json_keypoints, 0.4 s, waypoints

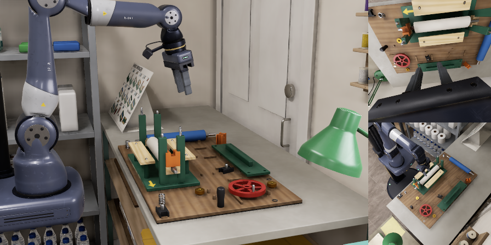R 500 19 1175, 22 4 -97, -19 98 -1, 38. Base. Camera 111 -1284 1415, 28 93 -25, 96 -29 -1
{"arm": {"points": [472.6, 14.3, 1291.7, 505.0, -9.6, 1175.0, 494.1, 47.2, 1174.7]}, "base": [0.0, 0.0, 0.000]}

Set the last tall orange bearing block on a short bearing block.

{"arm": {"points": [576.7, 127.3, 1304.5, 613.4, 113.3, 1187.4, 588.0, 165.3, 1187.6]}, "base": [0.0, -0.1, 0.000]}
